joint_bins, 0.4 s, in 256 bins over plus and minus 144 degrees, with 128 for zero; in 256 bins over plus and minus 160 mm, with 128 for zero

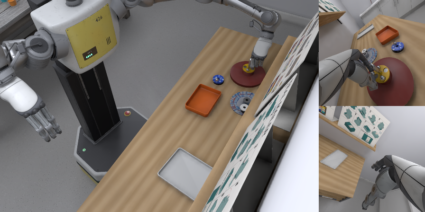R joints 59 116 -29 110 -71 77 -157, 443 -409 496, 0 0 -100, 100 0 0, 104, tips 9 -10 133, 25 112 135, 7 113 135, -11 113 131. L joints 40 72 -40 66 119 -76 -80, 598 549 73, 0 -3 -100, -30 95 -3, 3, tips 17 -36 122, 19 -63 123, 7 -49 67, -11 -46 60. Torso joints 729. Base. Camera 1070 -522 1187, -46 41 -78, 73 68 -7

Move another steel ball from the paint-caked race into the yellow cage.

128 128 128 128 128 128 128 255 128 128 128 128 128 128 128 128 128 128 128 128 127 127 128 127 128 128 127 0 128 128 128 128 128 128 128 128 128 128 128 128 128 128 128 128
